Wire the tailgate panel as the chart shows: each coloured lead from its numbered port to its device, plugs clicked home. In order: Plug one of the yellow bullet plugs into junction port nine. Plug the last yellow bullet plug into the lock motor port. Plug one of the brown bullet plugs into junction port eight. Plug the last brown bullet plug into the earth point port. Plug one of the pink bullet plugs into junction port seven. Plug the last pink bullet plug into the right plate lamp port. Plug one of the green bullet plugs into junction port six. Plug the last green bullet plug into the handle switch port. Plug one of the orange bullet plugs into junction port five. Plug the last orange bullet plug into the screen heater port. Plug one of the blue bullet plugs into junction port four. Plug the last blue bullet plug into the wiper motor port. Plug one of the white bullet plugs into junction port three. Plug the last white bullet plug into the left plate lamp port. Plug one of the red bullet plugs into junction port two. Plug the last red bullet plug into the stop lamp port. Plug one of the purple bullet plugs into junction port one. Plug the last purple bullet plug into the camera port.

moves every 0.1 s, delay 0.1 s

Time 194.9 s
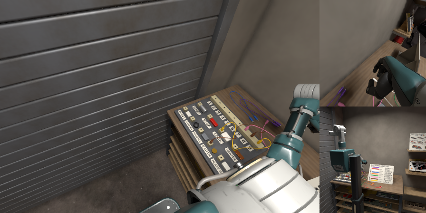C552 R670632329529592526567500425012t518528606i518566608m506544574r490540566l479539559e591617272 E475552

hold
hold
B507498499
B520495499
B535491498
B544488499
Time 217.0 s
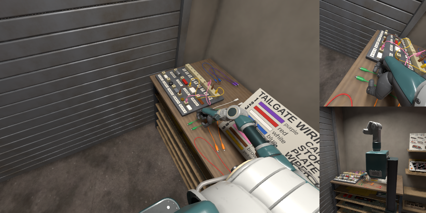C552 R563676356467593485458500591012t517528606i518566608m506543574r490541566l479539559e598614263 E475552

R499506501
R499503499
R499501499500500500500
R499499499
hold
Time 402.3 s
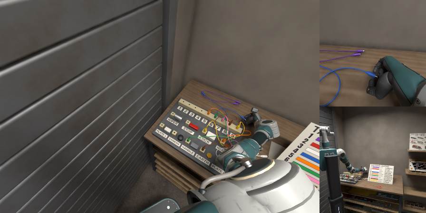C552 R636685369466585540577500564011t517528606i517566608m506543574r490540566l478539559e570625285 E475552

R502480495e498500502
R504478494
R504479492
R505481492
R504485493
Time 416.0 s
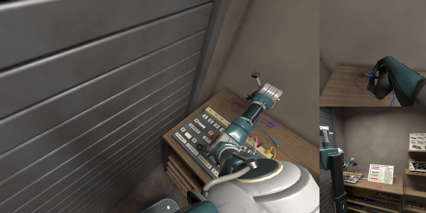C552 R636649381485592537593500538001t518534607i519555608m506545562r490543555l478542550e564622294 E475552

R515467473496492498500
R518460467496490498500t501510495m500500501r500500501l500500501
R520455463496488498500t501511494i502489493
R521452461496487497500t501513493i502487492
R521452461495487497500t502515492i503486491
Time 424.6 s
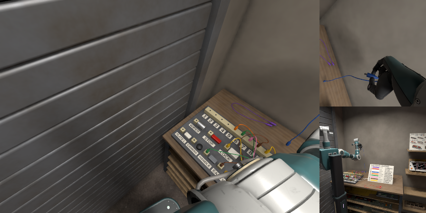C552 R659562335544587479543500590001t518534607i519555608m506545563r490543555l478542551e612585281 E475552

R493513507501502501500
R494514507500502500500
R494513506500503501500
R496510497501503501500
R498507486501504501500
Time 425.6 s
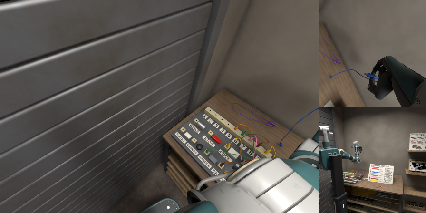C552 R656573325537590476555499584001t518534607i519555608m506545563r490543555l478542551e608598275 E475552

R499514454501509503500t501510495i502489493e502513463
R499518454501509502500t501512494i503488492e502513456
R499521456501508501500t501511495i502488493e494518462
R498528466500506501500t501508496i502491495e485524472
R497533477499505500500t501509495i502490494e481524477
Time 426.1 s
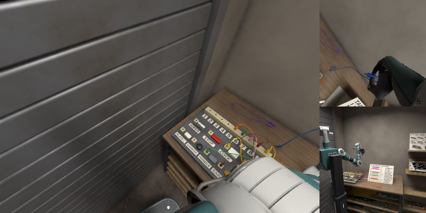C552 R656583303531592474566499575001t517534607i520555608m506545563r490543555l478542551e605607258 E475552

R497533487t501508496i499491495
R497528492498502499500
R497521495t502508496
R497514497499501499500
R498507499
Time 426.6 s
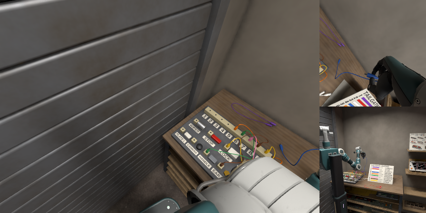C552 R655597297530591471570500572002t518534607i519555608m506545563r490543555l478542551e597616250 E475552

hold
hold
hold
hold
hold
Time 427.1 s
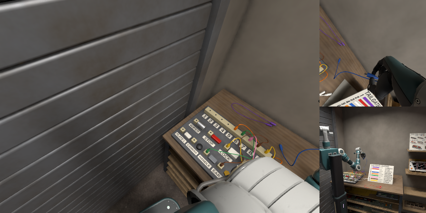C552 R655598297530591470570500572002t518534607i519555608m506545563r490543555l478542551e597616250 E475552

hold
hold
R493504508499499499500
R487510517498499498500
R480517527497498497500
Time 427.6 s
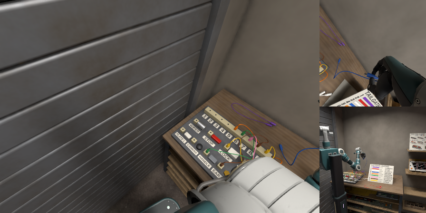C552 R653600299531590470569500572002t518534607i519555608m506545563r490543555l478542551e596617250 E475552

R475522534497497496500
R470527542496497495500
R467531546495496494500
R464534547494494493500t501509495i502490494e496504508
R463535546494492492500t501508496i502491495
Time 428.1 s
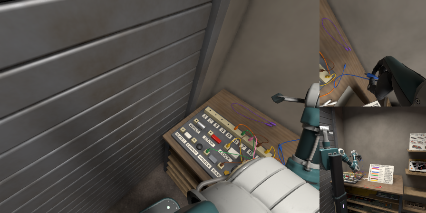C552 R640613318541584465565500576002t518534607i519555608m506545563r490543555l478542551e592621253 E475552

R462537543493489490500t501510495i502489494
R460539540492486488500t501512493i503488492
R458542536492483485500t501514493i501486491
R458542533492481483500t502516491i501485490
R460541530493480483500t502517490i503484489
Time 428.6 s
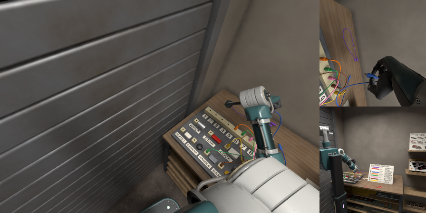C552 R622632339566567467546499589001t517534607i519555608m506545563r490543555l478542551e590622256 E475552

R464539527494481484500t503518489i503483488e498500505
R471537521496485487500e497501505
R479534514497489490500t503518490e496502505
R488528507499493495500
R494521503500496498500t502516491i503484490
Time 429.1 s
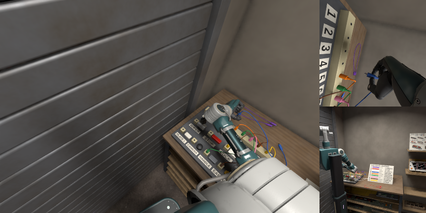C552 R608650351587546482520500598001t517534606i519555608m506545563r490543555l478542551e588623258 E475552

R498513500t502514492i503486491
R499507499500500500500t501510495i502489494m500500499
R500503499t501508496i501491495
hold
hold
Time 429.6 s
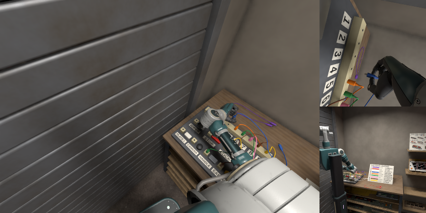C552 R607656352588545483519500598001t517534607i519555608m506545562r490543555l478542551e587624259 E475552

Rm500500501
hold
hold
R500499498
hold
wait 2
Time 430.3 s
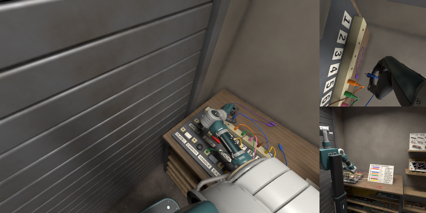C552 R607656352588545483519500598001t517534607i519555608m506545563r490543555l478542551e587624258 E475552

R499505498502500498500
R498512498504500495500
R496519497505500493500
R496519497506500493500
R497517498504500495500
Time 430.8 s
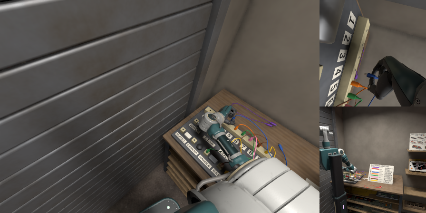C552 R606661352591540486518493598001t517534607i519555608m506545563r490543555l478542551e584626257 E475552

R499512499
R499509499
R499508499
R499507499
R500506499
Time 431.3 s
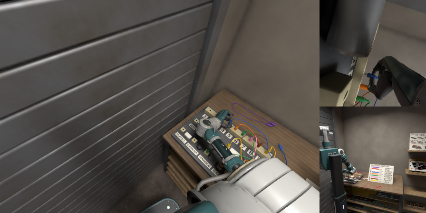C552 R606667352592537487518490598001t517534607i519555608m506545563r490543555l478542551e582627258 E475552

R500505498t501509495i502490494
Rt502511494i503488493
Rt503513494i503487492
Rt503514492i503485490
Rt503517491i504483489
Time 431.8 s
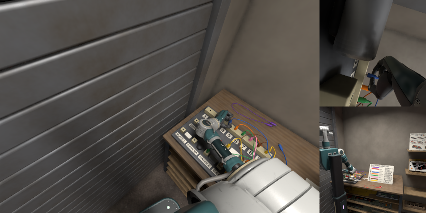C552 R606668352592537487518490598001t516534606i519555608m506545563r490543555l478542551e582627258 E475552

R499503498500500500500t503518490i504483488
R499504498
R499505498
R500507497500500501500
R500508497
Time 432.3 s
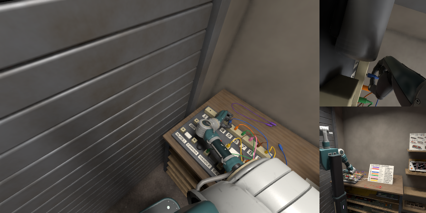C552 R606668352592537487518489598001t516534606i519555608m506545563r490543555l478542551e582628259 E475552

R500509497
R499510497
R499510497
hold
hold
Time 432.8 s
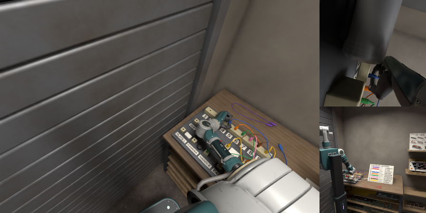C552 R607670352592538488518489598001t515535606i519555608m506545563r490543555l478542551e581628259 E475552

R499507498499500501500
R499507498498500503500
R499508497
hold
R499509497
hold
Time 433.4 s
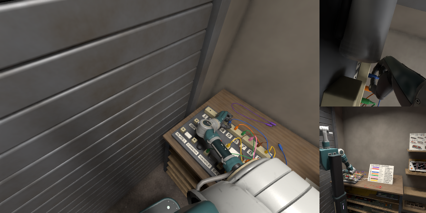C552 R607670353591540487518490598001t514535606i519556608m506545563r490543555l478542551e582628259 E475552

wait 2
R499505498499500500500t503509496i502491495
R499503498500500500500t501500500i500499500
R499501498t500499500i500501500
R500499499t500498500i499501500
R500497499t501497500i500501499
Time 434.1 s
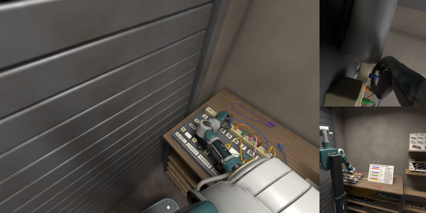C552 R606670352591541488518489598002t513534606i518558609m506545563r490543555l478542551e581628258 E475552

R499495499t501497501i500502500
R498493499t501493500i499509499m500499504r500498504l500499503
R496491499t502495500m500499506r500499503
R494485500t502498500i499505500m500500506r500498507l501498506
R493477500500501501500t503501500m500500506r500499504l500499504e505497502
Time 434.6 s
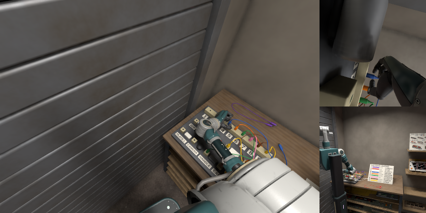C552 R605666352591540487518490598013t516527606i517566607m506544568r490541559l478540554e581628258 E475552

R492465501501503504500m500500505l500500503e505497504
R493455501501505508500t501501500m500499504r500500502l500500502e503498506
R496444500503509515500m500500502r500500502e500499511
R502438498504513520500m500500501r500500502e498499518
R512443493506515523500r500500502l501500501
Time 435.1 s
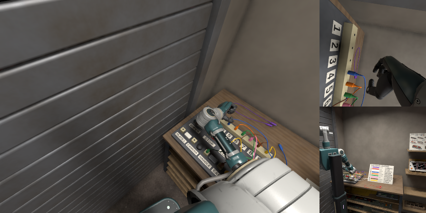C552 R602646352581555480529490595012t517528606i517566608m506544574r490541564l478540558e582626262 E475552

R523456487507516524500r500500502
R536472480509516524500
R546484475510516523500l500499501
R554495470512517522500
R558501467513517520500
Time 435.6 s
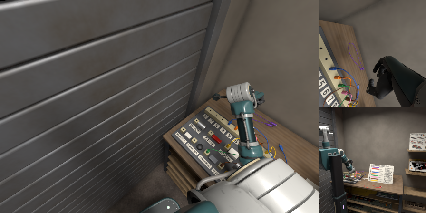C552 R618631344544586473558496582011t517528606i517566608m506544574r490540566l479539559e581627263 E475552

R559505466514518519500
R559506466515518517500
R558506466516520515500
R556509466516521512500e504497500
R550520469516523509500e499500500
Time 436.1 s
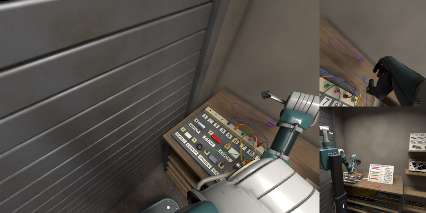C552 R649635326504600492584500554011t517528606i517566608m506544574r490540566l479539560e580628261 E475552

R542532473516524507500
R533546479516525506500
R526554483516524505500
R520556486515522503500
R516553488514520501500
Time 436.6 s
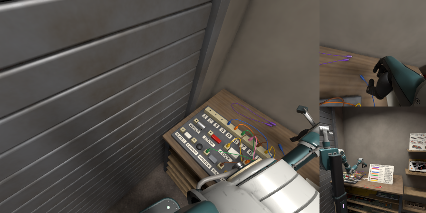C552 R666658317495598522599501516011t517528606i517566608m506544574r490541566l479539560e573631263 E475552

R513547489511518500500
R511540491510515499500
R508530494508512498500
R505521496505508498500
R503512498503505499500
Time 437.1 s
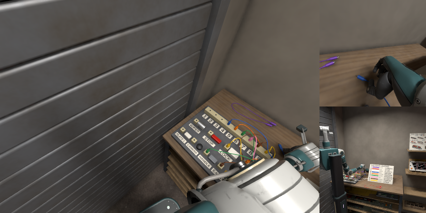C552 R671676313502593537600500493011t517528606i517566608m506544574r490541566l479539560e568633266 E475552

R501507499502503500500
R500503499
hold
hold
hold
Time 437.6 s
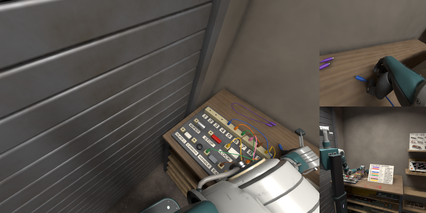C552 R672679313504592539599501489011t517528606i517566608m506544574r490541566l479539560e568632266 E475552

R498501503501500499500
R497504507502499499500
R496507511504499499500
R496509513505499499500
R495510514506498499500
R495511513505498499500
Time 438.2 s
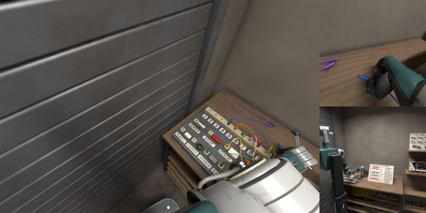C552 R671682318504589545600500491011t517528606i517566608m506544574r490541566l479539560e567633267 E475552

R497511509505499499500
R499511506505500500500
R500508502504500500500
R499505501
R499502500501500499500
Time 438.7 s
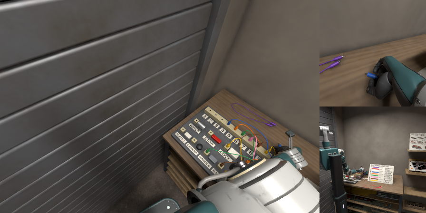C552 R670687322504585552600500492011t517528606i517566608m506544574r490541566l479539560e568632267 E475552

hold
R499500499
hold
hold
hold
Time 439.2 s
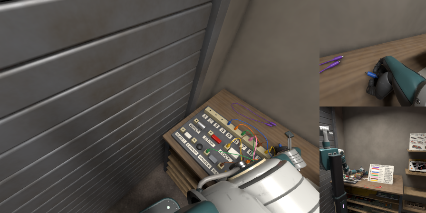C552 R670688322505585552600499492011t518528606i517566608m506544574r490541566l479539560e568632267 E475552

hold
R498500500
hold
hold
Rt499499500
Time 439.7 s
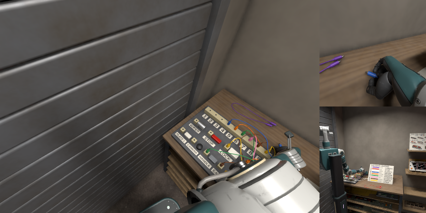C552 R670688322505585552600499492011t518529606i517566608m506544574r490541566l479539560e568632267 E475552

hold
Rt500504501i501495500
R499501500
Rt500504500i501495500
Ri500495500
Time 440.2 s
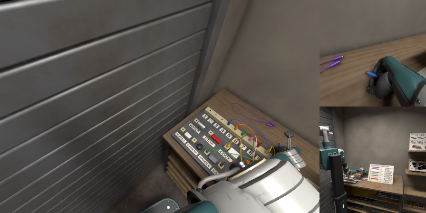C552 R670688323505585552600499492006t518532607i518562608m506544574r490540566l479539560e568632267 E475552

Rt499502500i500495500
Rt499502500i500495500
Rt500501499i501497498
Rt501509496i502490495m500500498r500500498l500501498
Rt501515492i503485491m500500497r500500497l501500497
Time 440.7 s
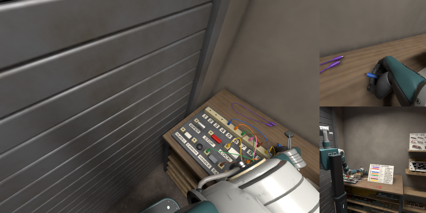C552 R670688323505585552600499492002t518533606i519557608m506544574r490540566l479539560e568632267 E475552

Rt501517491i503484490m500500497l501501497
Rt501517491i503484490m500500497r500500497l501501497
R499500500m500500497r500500497
Rm500500497l500500498
Rm500500497r500500497l500500498
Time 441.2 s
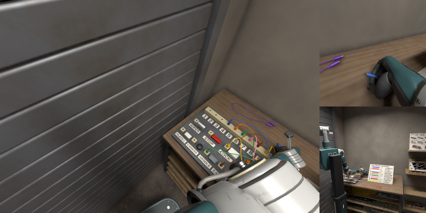C552 R670688323505585552600499492000t518535606i519556607m506544568r490540561l479540555e568632267 E475552

hold
Rm500500497r500501497l500501498
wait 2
R499489500m500501498r500501498l500501498
R499477500
R499462498499499500500t502515491i503485491
